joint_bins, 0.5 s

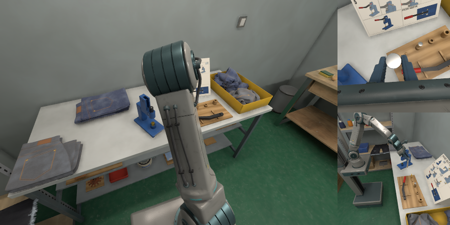R joints -19 27 -46 103 -132 -25 -37, 654 -180 283, 59 -20 -78, -32 -95 0, 29. Torso joints 529. Base. Head -18 43. Camera 2 125 745, 69 -22 -69, -31 -95 0

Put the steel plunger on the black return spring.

53 101 97 151 90 131 164 36 128 128 128 128 128 128
